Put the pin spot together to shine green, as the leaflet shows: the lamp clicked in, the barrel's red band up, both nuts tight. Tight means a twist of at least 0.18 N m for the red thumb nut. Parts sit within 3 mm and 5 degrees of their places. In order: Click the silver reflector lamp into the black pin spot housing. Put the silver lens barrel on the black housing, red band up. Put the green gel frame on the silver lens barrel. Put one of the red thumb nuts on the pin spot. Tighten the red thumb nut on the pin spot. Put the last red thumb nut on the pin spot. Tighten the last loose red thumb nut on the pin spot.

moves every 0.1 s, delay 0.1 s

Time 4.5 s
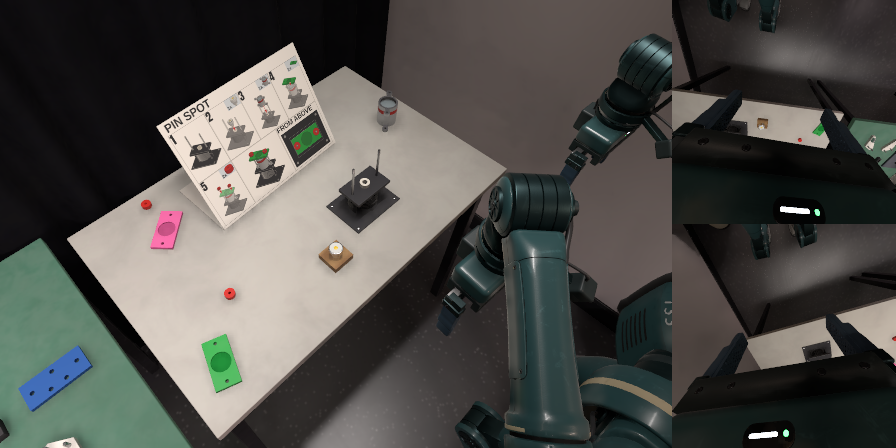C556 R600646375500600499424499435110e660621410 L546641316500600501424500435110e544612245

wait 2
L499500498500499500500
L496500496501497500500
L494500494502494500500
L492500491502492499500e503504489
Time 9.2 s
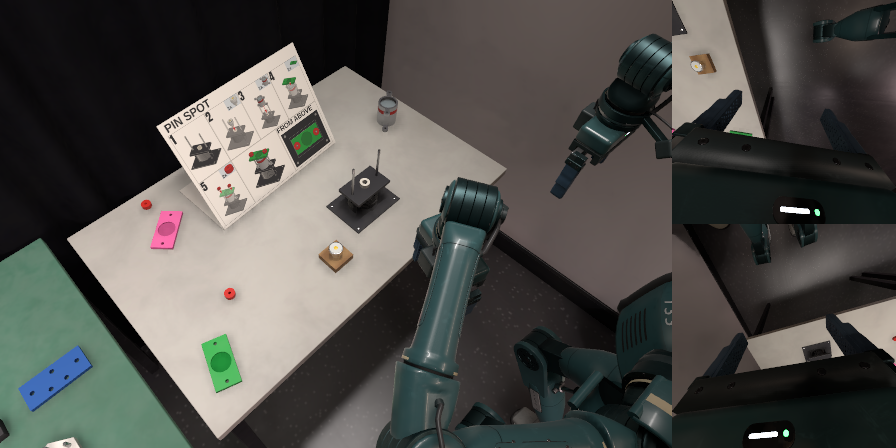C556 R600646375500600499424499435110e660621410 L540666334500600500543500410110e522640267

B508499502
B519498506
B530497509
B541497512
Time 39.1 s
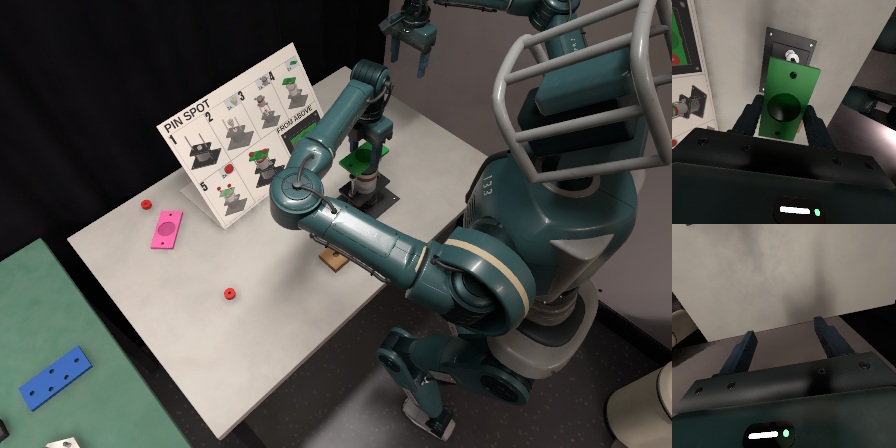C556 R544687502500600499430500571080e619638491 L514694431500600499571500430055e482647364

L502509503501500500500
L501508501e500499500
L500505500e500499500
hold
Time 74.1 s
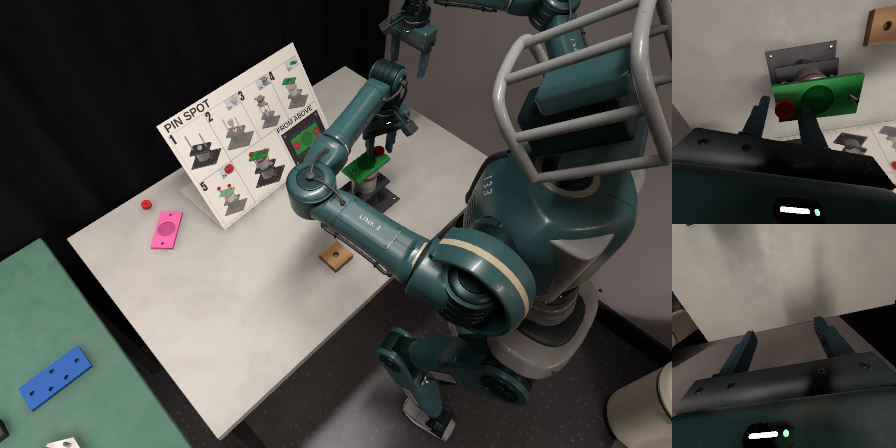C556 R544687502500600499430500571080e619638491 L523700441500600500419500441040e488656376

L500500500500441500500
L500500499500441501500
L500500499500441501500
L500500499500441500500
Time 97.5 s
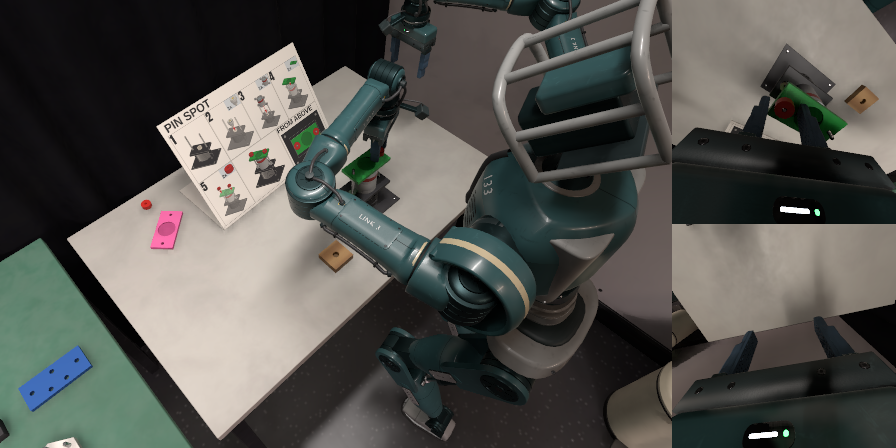C556 R544687502500600499429500571080e619638491 L523700441500600500461500408039e487655375

hold
hold
hold
hold
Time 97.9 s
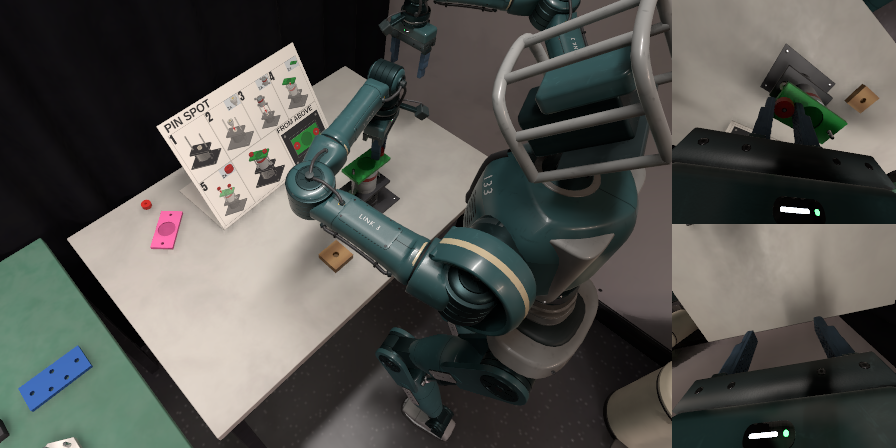C556 R544687502500600499429500571080e619638491 L523700441500600500461500408025e487655375

hold
L500500500500503500500
L501500500500522500500
L501500500500540500500
L501500500500540500500
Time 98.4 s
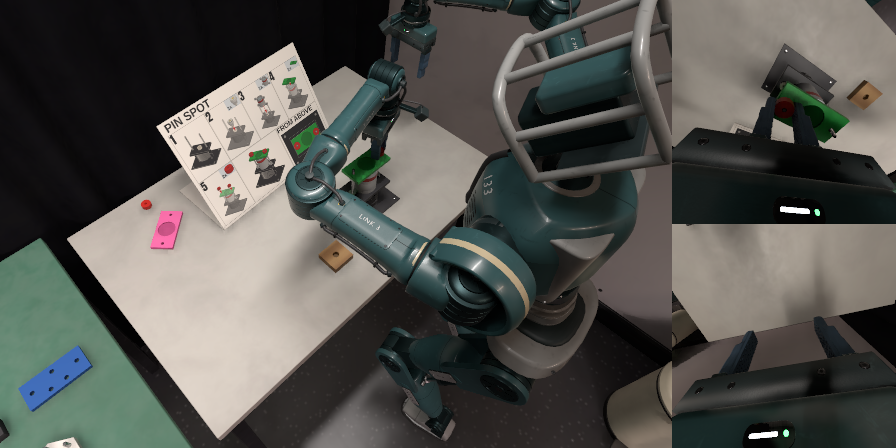C556 R544687502500600499429500571080e619638491 L523700440500600500442500419024e487656375

L500500501500529500500
L500500501500519500500
L500500500500510500500
hold
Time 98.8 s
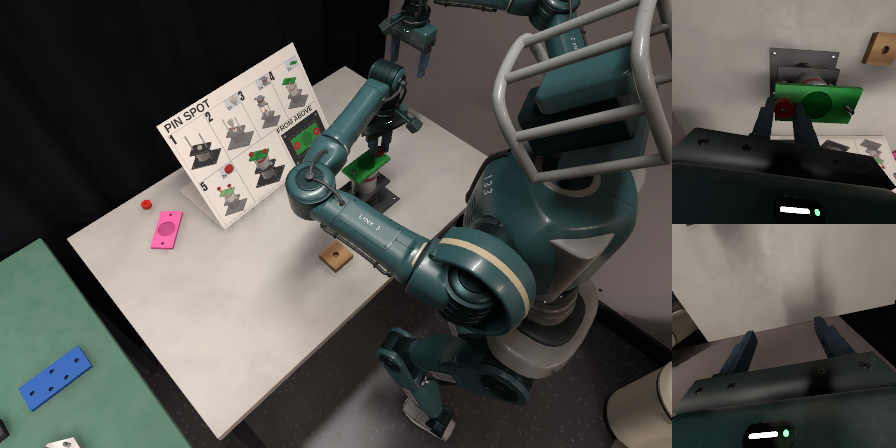C556 R544687502500600499429500571080e619638491 L523700441500600500417500445025e488656375

hold
hold
L500500500500520500500
L501500500500537500500
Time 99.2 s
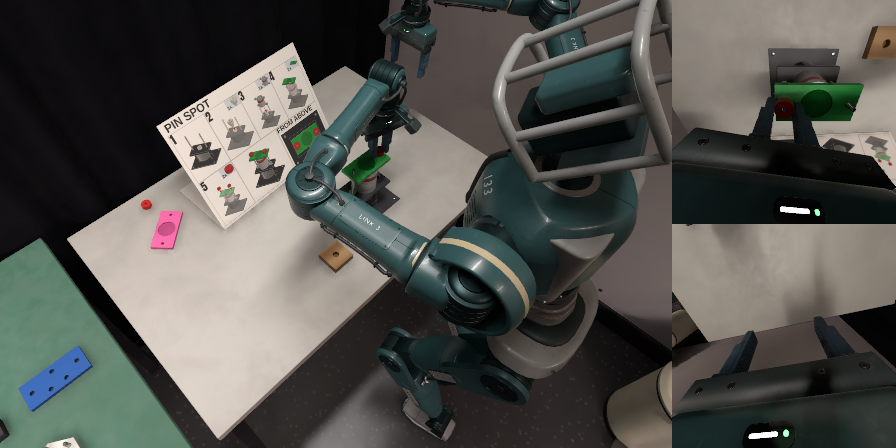C556 R544687502500600499430500571080e619638491 L523700441500600500414500449025e488656375

L501500500500536500500
L501500500500526500500
L500500500500516500500
L500500501500509500500
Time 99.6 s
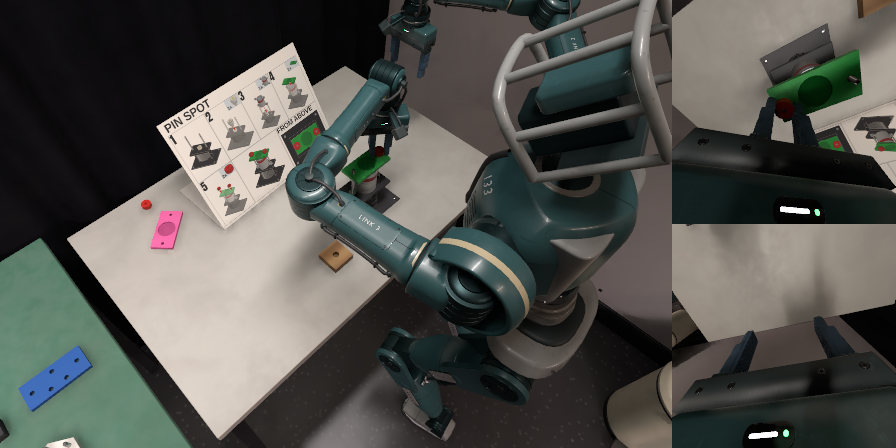C556 R544686502500600499429500571080e619638491 L523700440500600500400500492024e488656375

L500500501500505500500
hold
hold
L500500500500515500500
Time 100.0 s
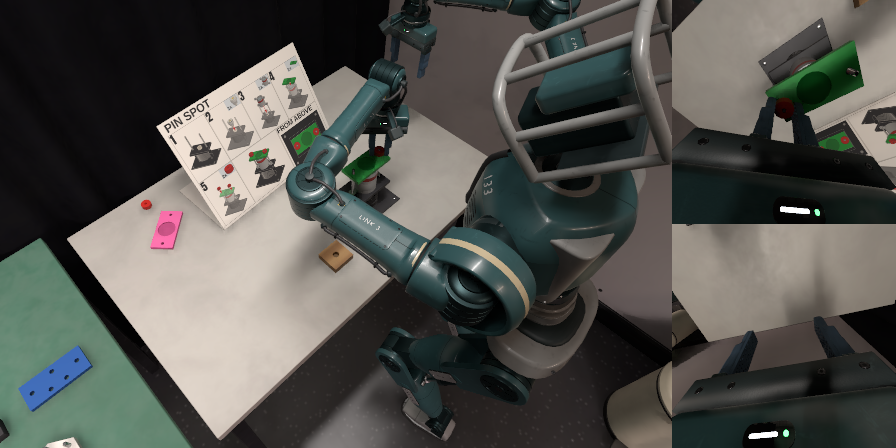C556 R544686502500600499429500571080e619638491 L523700441500600500400500497024e488656376

L500500500500527500500
L500500500500527500500
L500500500500520500500
L500500500500513500500
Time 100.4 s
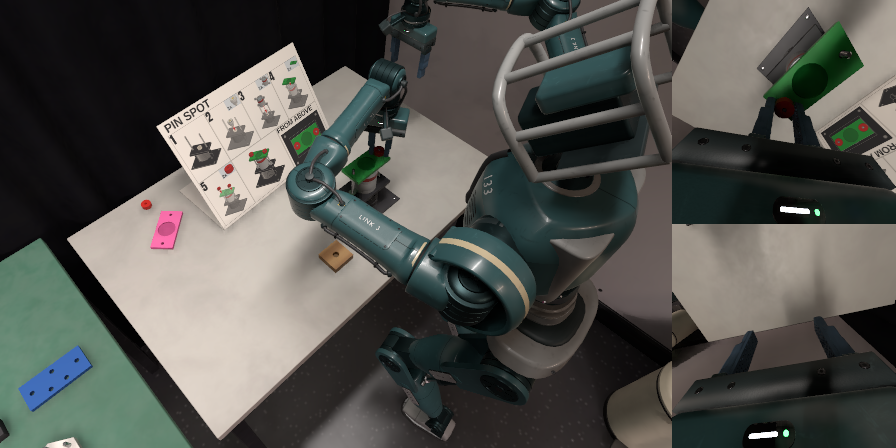C556 R544687502500600499430500571080e619638491 L523700441500600500404500528025e488657376

L500500500500507500500
L500500500500503500500
hold
hold
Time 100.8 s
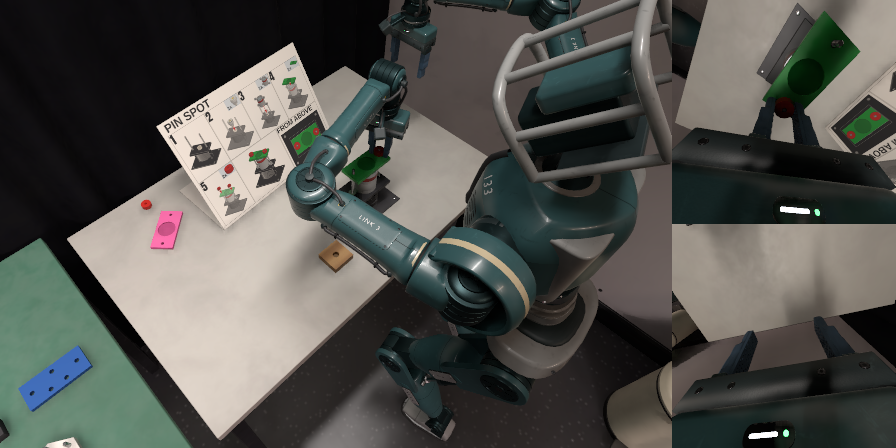C556 R544687502500600499429500571080e619638491 L523700441500600500407500537025e488657376

L500500500500501500525
hold
hold
hold
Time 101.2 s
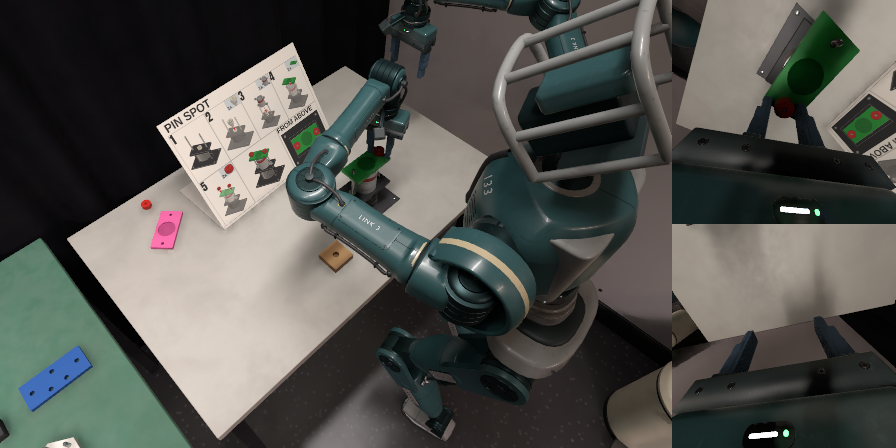C556 R544687502500600499429500571080e619638491 L523700441500600500407500538042e488657376

hold
hold
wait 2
L500493500500499500500
L498486499500497500500
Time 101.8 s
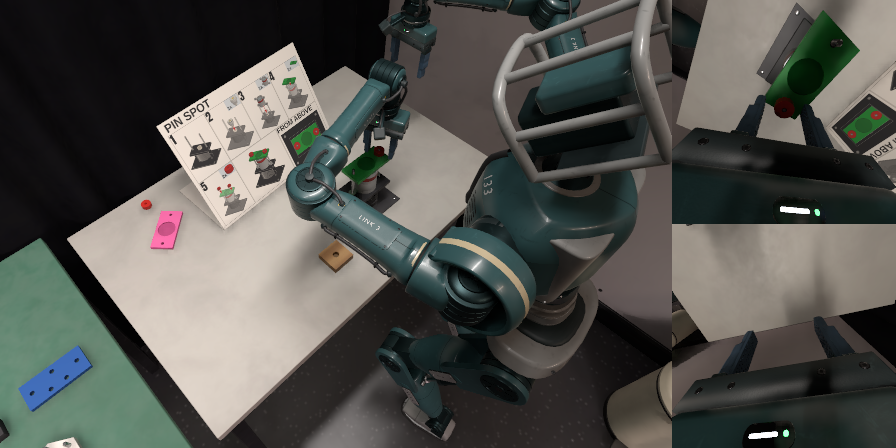C556 R544687502500600499429500571080e619638491 L523700441500600500407500538050e488656376

L491481494500488500500
L483482488499478500500
L477488484500470500500
L474495482500466501500
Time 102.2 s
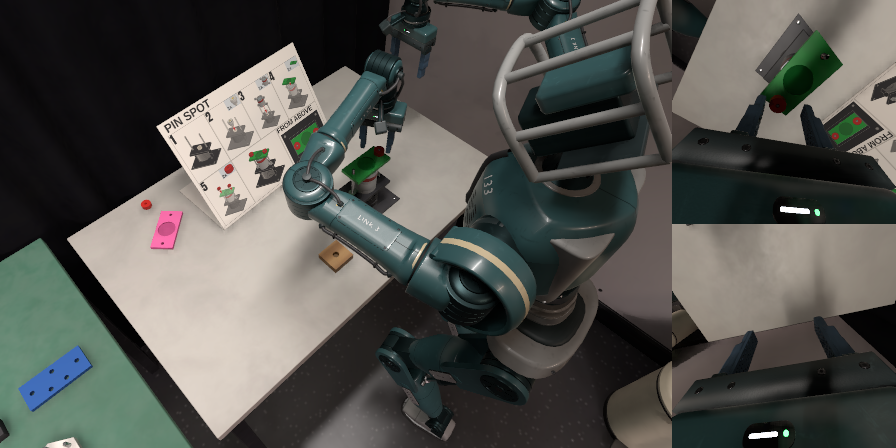C556 R544687502500600499429500571080e619638491 L518692437500600500401500515050e484653371

L475498482500466500500
L477499483500468500500
L482500487500476500500
L488500491499484500500
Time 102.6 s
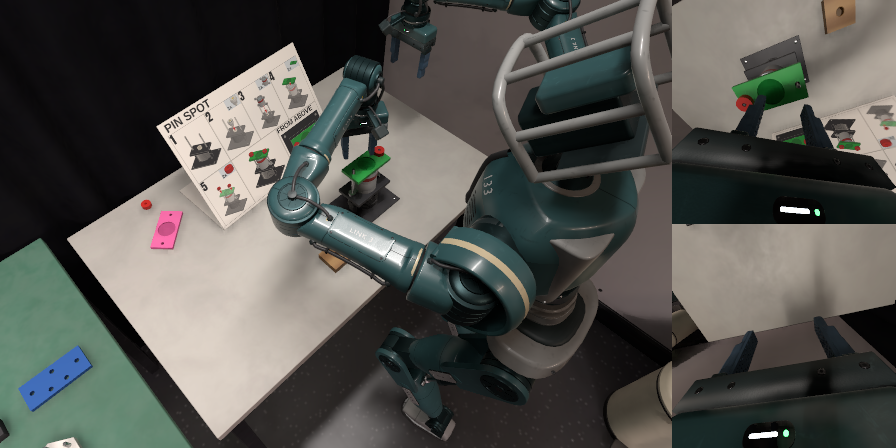C556 R544687502500600499429500571080e619638491 L508691430500600501405500467050e480653361

L494500496499492500500
hold
hold
hold
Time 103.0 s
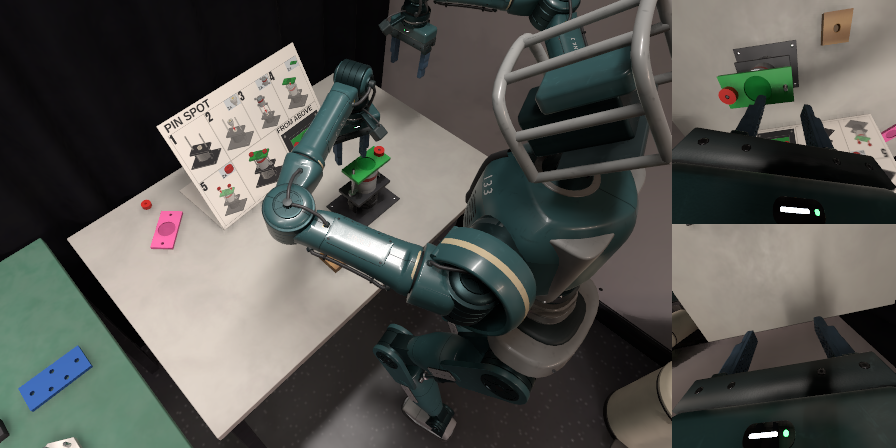C556 R544687502500600499430500571080e619638491 L506692428500600500409500458050e479653360

B499501498
B499505494
B499510487
B500515480
B499520474
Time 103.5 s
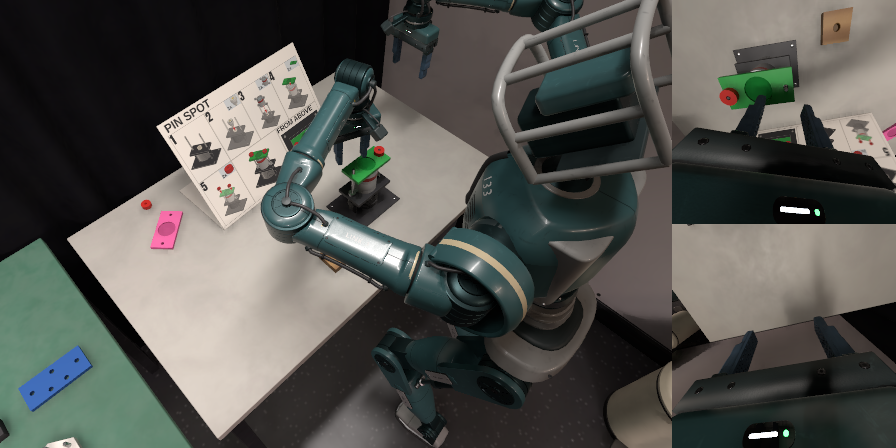C556 R546687501500600499431500573080e621638487 L506691428500600500408500460050e477652362

B499525468
B499528463
B499531458
B499534455
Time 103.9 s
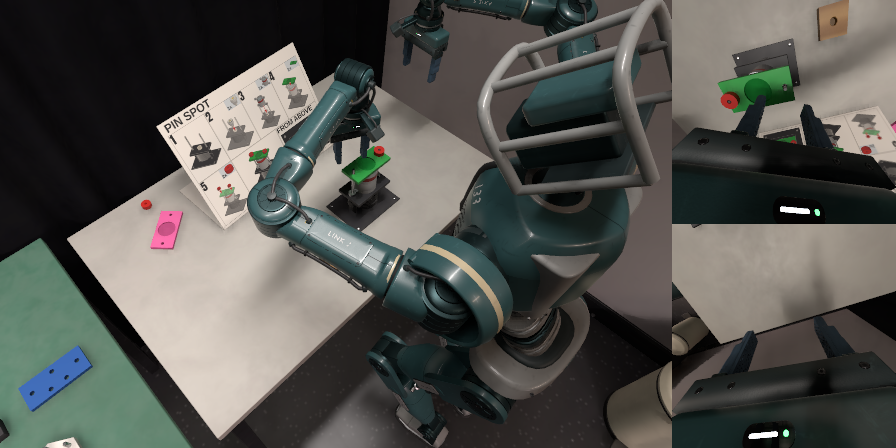C556 R552686498499600499438500578080e625638478 L506691429500600500405500468050e472652364

B499536453
B499537451
L500500500 B499537451
B499536452
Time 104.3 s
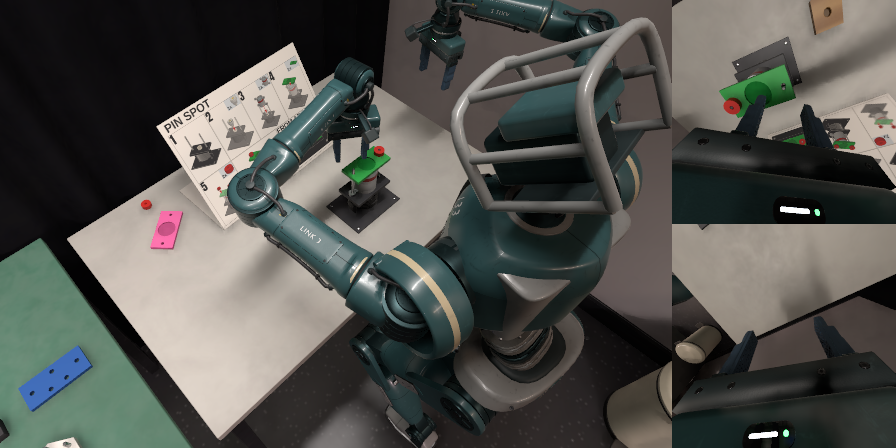C556 R562686490499600500451500587080e632638457 L506691429500600500401500484050e461652372

B499536453
B499534455
B499531459
B500527463
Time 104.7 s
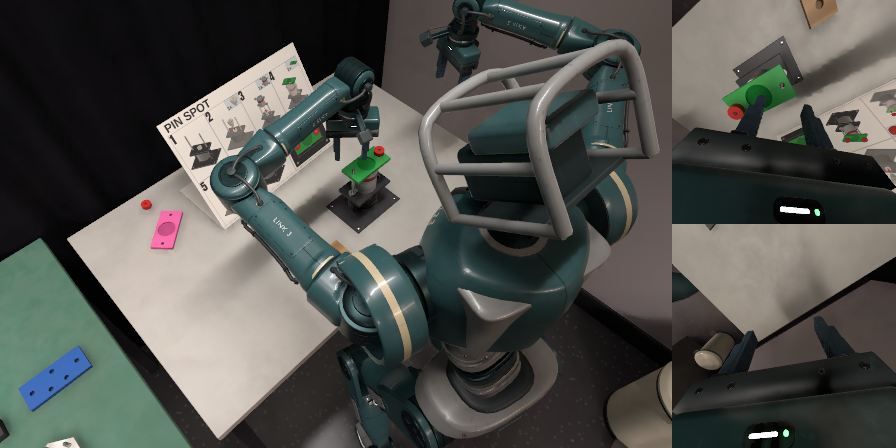C556 R570686482499600500464500593080e635638440 L506691429500600500400500498050e454652379

B500523469
B499519474
B499515480
B499510487
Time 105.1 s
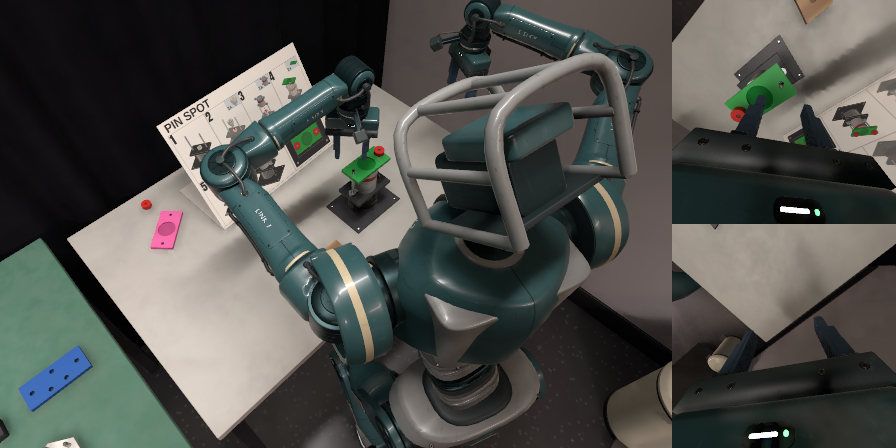C556 R575687477499600500472500596080e635638430 L506691430500600500400500507050e450652384

hold
hold
hold
hold
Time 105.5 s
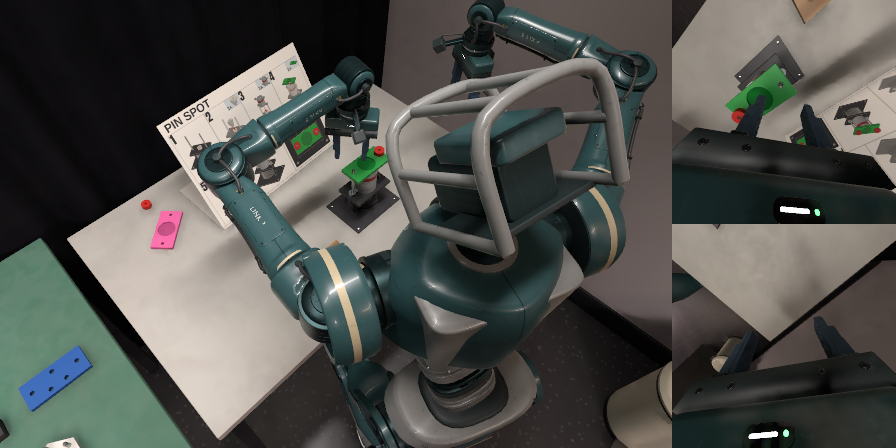C556 R575687476499600500474500596080e635638429 L506691430500600500400500508050e449652384

hold
L495499498501495500500e495493495
L488499496502489501500e489487489
L476502492503480501500e481490482
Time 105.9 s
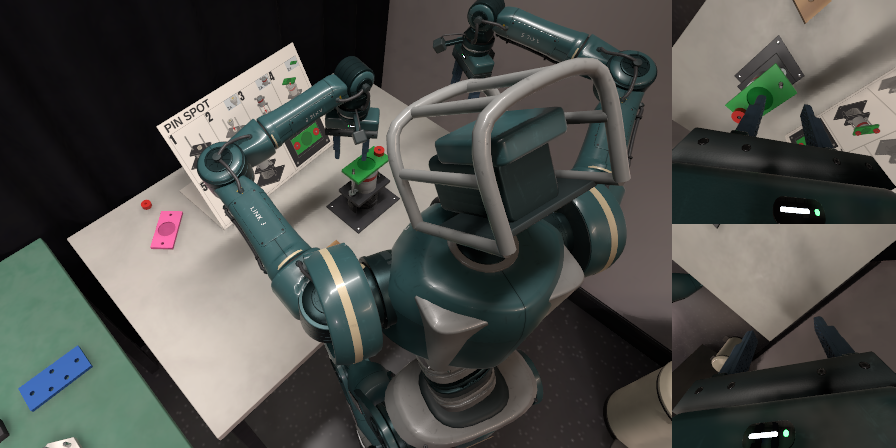C556 R575687476499600500474500596080e635638429 L505691429500600501400500503050e447650382

L467505488504471501500e474498476
L460506486505465501500
L457507485506462501500
L455508485507460500500
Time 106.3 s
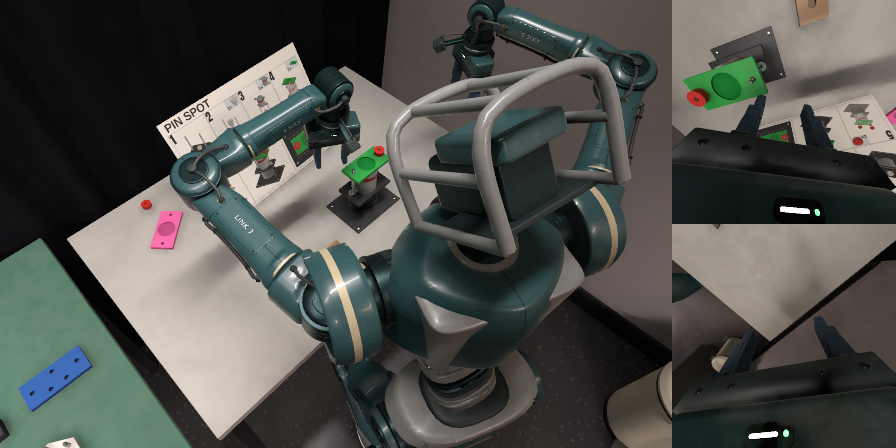C556 R575686476499600500474500596080e635638429 L490693424497600507408499460050e435650370

L455508484507460499500
L456507484507460498500
L456507484508460498500
L456507485509461498500
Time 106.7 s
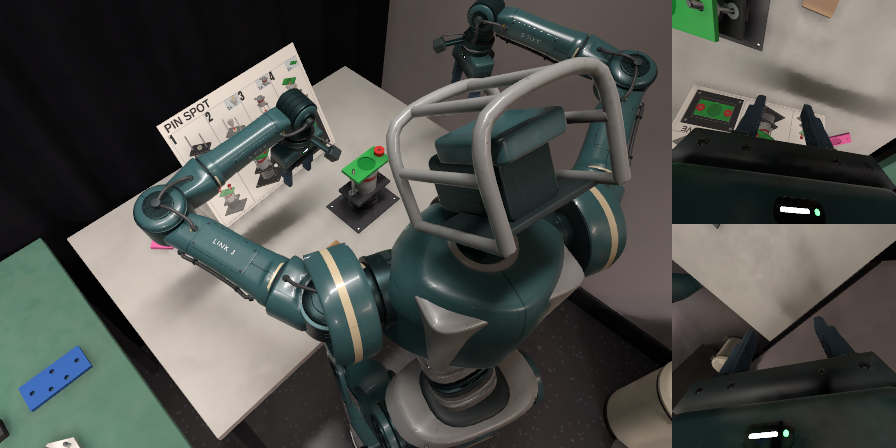C556 R575687476499600500474500596080e635638429 L471697418493599514447508416050e424653353

L455508485509461497500
L456507485509461495500
L456507485510461494500
L456507485510462494500
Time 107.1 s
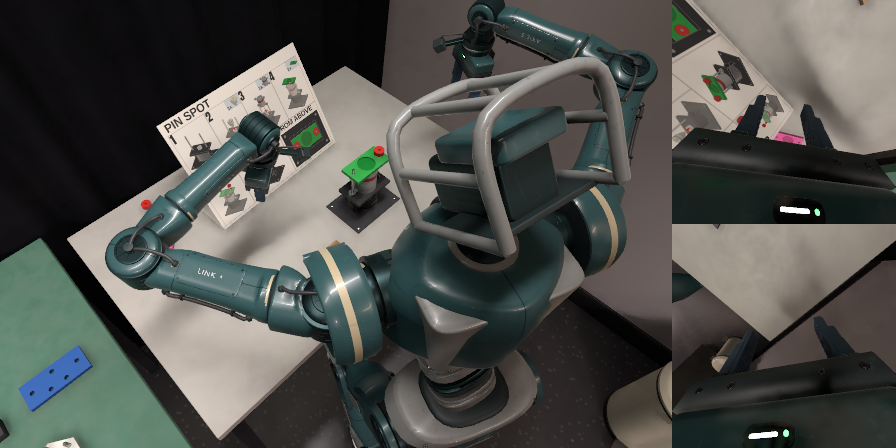C556 R575687476499600500474500596080e635638429 L452700411488597522503522403050e419657334

L456508484510462494500
L456507484511462493500
L456507486512463492500
L455508489512463491500
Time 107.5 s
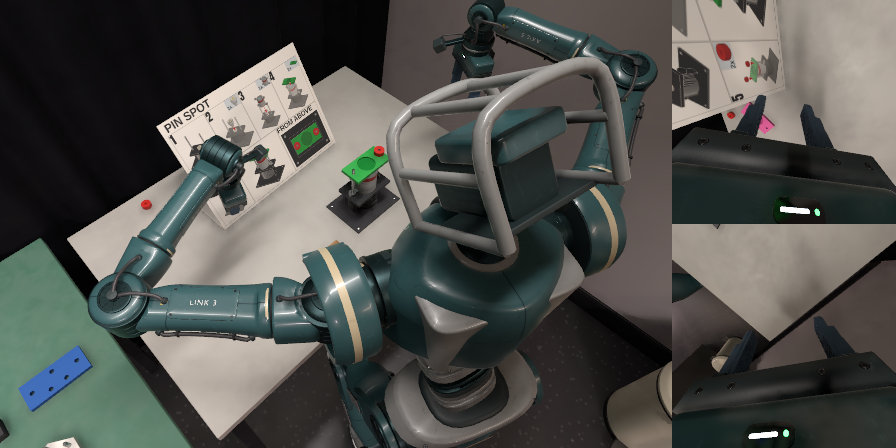C556 R575687476499600500474500596080e635638429 L432703404484594529557533425050e418660316

L453509492512463491500
L451511498512464490500
L449513505513465489500
L450516513512467490500
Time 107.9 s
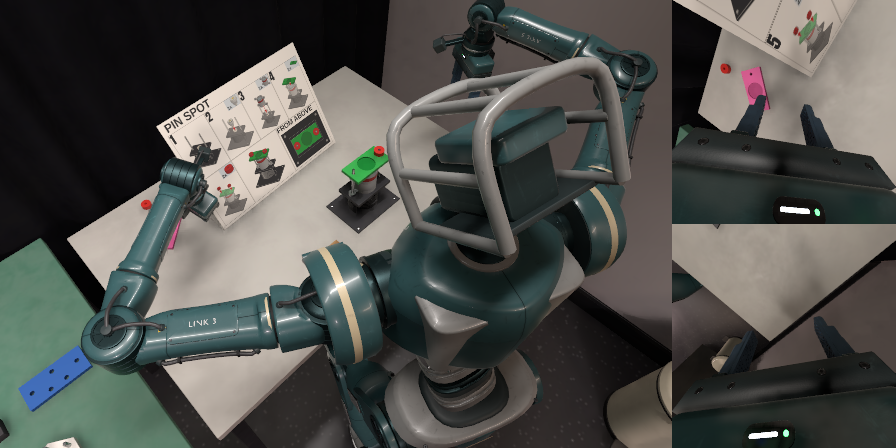C556 R575686476499600500474500596080e635638429 L412707402480591536591531472050e419661308

L452517520511470491500
L457516528510475491500
L459516532510479492500e496504532
L461517534509480493500
